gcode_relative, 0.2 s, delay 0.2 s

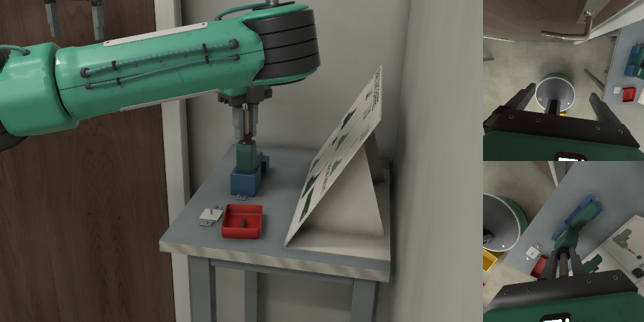R 586 -417 145, 0 0 -100, 87 -50 0, 25. L 555 -20 341, 0 0 -100, 0 -100 0, 110. Base. Camera -422 -826 529, 85 35 -38, 38 -92 -1

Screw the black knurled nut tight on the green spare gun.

T1 G91 G1 X0.2 Y-0.7 Z-0.1 A-0.1 B0.1 C-0.6 S15.5
